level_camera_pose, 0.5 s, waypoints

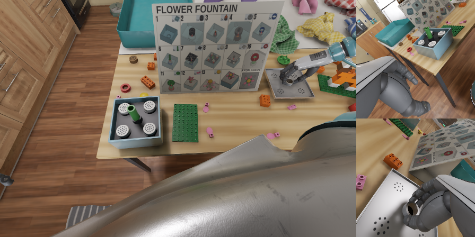R 476 456 415, 0 100 0, -98 0 21, 26, tips 15 27 124, 24 68 125, 6 67 125. L -378 327 -13, 18 98 -7, -29 -2 -96, 28, tips 15 -17 124, 15 -77 126, 7 -43 74. Base. Camera 489, 0 89 46, 100 0 0
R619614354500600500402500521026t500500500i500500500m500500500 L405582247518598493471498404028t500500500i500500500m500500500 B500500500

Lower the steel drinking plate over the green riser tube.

R618585353500600500402500522011t502519494i498489497m500491497 L405582247518598493471498404029t499500500
